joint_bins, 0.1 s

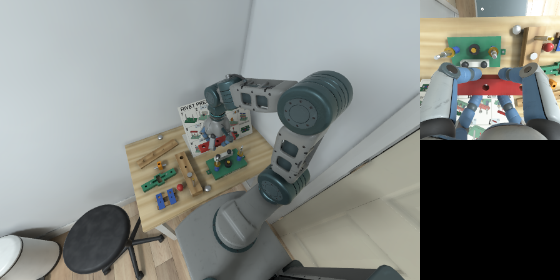R joints 82 -94 2 121 1 57 -32, 385 -105 217, 1 -1 -100, 73 68 0, 49, tips 0 -34 156, 34 0 157, 0 34 157, -35 0 157. Torso joints 589. Base. Head -28 52. Camera 7 128 794, 54 -29 -79, -47 -88 0

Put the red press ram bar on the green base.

135 130 125 137 128 122 119 55 128 128 128 128 128 128 128 128 128 128 128 128 128 128 128 128 128 128
